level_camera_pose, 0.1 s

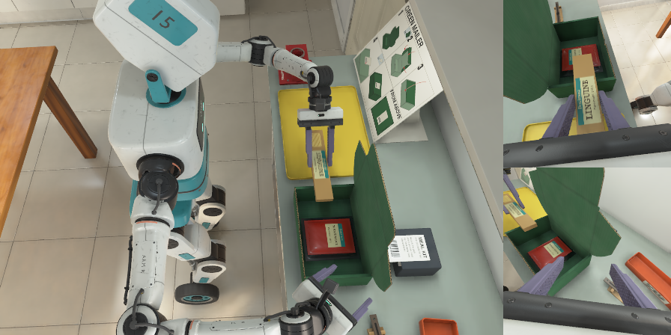R 195 976 266, 54 67 50, 67 1 -74, 98. L 170 1052 668, 2 77 -64, -100 0 -4, 50. Base. Camera 1179, -3 85 53, 100 4 0
R549744316554567550567501426098 L543763417502577436400500496050 B500500500

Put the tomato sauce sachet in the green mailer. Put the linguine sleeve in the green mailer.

R556739309548569555576500435093 L543763405502576436400500496045
